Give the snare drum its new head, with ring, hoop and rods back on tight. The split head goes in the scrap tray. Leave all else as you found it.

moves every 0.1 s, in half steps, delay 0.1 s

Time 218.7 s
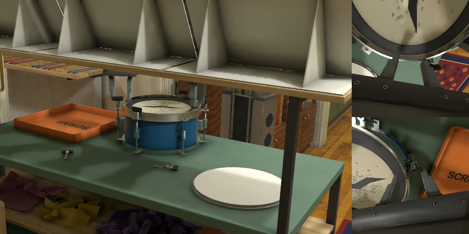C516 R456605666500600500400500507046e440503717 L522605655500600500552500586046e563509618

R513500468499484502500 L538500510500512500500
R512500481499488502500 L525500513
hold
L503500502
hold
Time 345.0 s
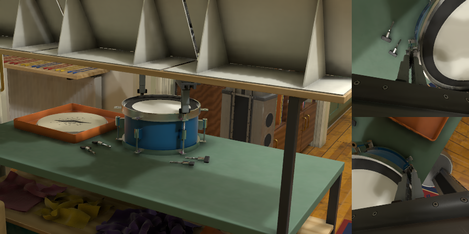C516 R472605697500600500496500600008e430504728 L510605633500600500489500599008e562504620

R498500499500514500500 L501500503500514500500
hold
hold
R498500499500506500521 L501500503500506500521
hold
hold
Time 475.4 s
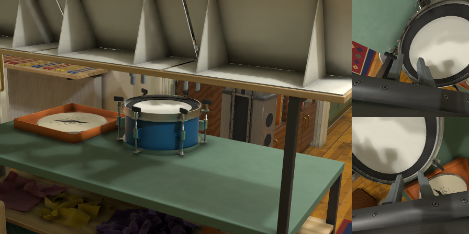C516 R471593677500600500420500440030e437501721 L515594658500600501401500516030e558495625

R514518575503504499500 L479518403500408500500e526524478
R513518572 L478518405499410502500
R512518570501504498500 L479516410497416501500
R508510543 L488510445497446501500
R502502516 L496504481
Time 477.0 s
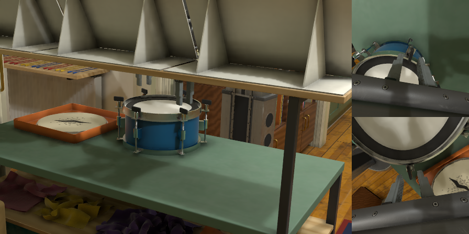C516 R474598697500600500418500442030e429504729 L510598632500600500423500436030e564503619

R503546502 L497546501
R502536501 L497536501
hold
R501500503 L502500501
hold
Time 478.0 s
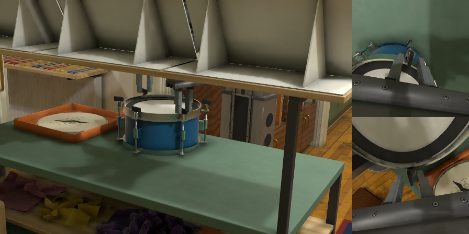C516 R474605698500600500418500442030e428510728 L509605632500600500423500436030e562508619

hold
hold
hold
R500500500499500502470 L500500500500500500470
hold
hold
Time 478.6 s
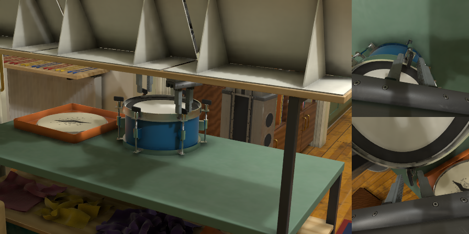C516 R474605698500600500418500442030e429510728 L509605632500600500423500436030e562508619

hold
hold
hold
R500500500501522498500 L500500500500522500500
R500500500501562498500e499498502 L500500500500562500500
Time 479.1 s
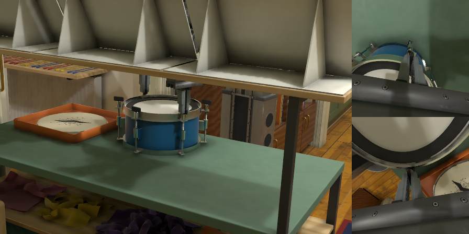C516 R474605698500600500418499442006e429510728 L509605632500600500423500436006e562508619

R500500500500590500500 L500500500500590500500
R500500500500600500500 L500500500500600500500e491476511
R500500500500600500500 L500500500500602500500
R500500500500602500500 L500500500500602500500
R500500500500602500500e508482495 L500500500500600500500
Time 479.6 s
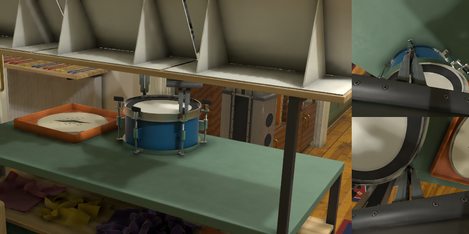C516 R475605698500600500401500517006e428511728 L509605632500600500400500510006e561503621

R500500500500602500500 L500498500500602500500e498492503
R500500500500602500500 L500498500500602500500
R500500500500602500500e501502498 L500498500500602500500e502496501
R500500500500604500500 L500498500500604500500e501502498
R500500500500604500500 L500498500500604500500
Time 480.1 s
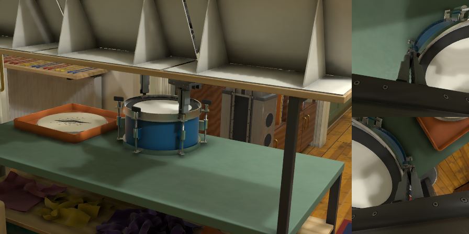C516 R475605698500600500455500590006e429509728 L509605632500600500449500586006e560501622

R500500500500580500500 L500498500500580500500
R498500499500542500500 L502498501500542500500
hold
hold
R498500499500506500522 L503498502500506500522
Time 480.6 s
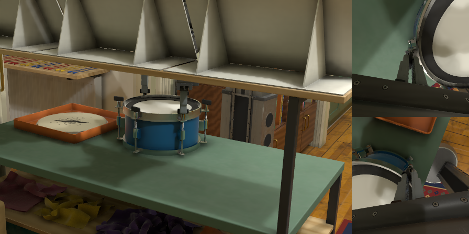C516 R475605698500600500507500600008e429510728 L509605631500600500500500600008e560500622

hold
hold
hold
hold
hold
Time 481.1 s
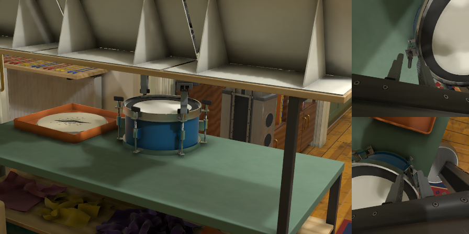C516 R475605698500600500509500600030e428510728 L509605632500600500502500600030e560500622

hold
L500500500
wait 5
L501500503
hold
hold
hold
R500476500500500500516 L500476500500500500516
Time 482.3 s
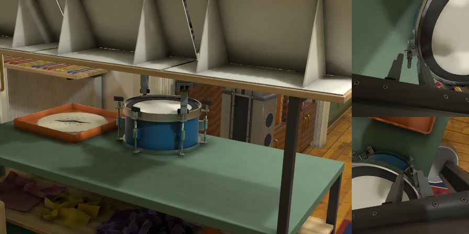C516 R475605698500600500510500600030e428511728 L509605632500600500503500600030e560500622

R498452506 L504452500
R492438531e493434533 L527436510
R484432559e488416556 L553432522
R481430571e483424570 L566430526
R480432572 L565432528
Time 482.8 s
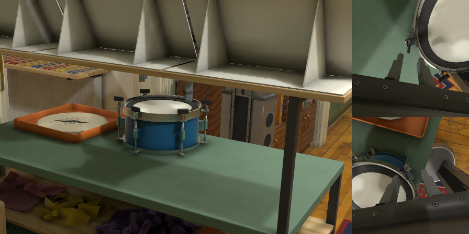C516 R472593704500600500510500600046e427497735 L515593634499600500503500600030e567491622

R478432571 L565432525
R478438567 L560436522
R487460542 L539460513
L515488507
hold
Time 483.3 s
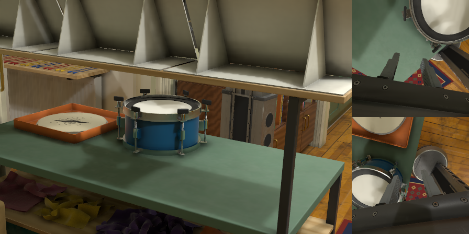C516 R468576721500600499510501600046e422485755 L530576640499600500503500600046e583479622

hold
hold
hold
R501498506
L501498503
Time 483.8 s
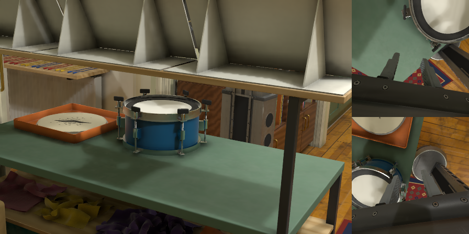C516 R467577720500600500510500600046e422485755 L530577640500600500503500600046e583479622

R500498500
hold
hold
hold
hold
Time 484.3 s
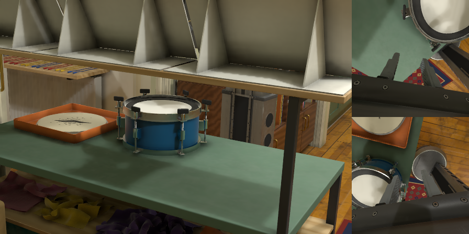C516 R467576721500600500510500600046e422484756 L530576640500600500503500600046e583479623

hold
hold
hold
hold
hold
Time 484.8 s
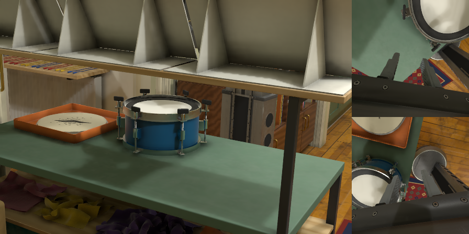C516 R467576721500600500510500600046e422484756 L530576640500600500503500600046e583479623

hold
hold
hold
hold
hold
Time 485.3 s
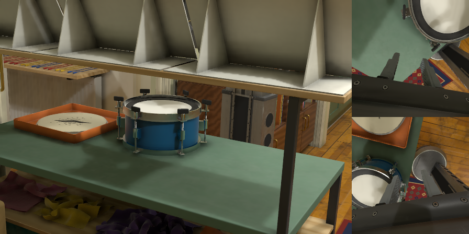C516 R467576721500600500510500600046e422484756 L530576640500600500503500600046e583479623

done
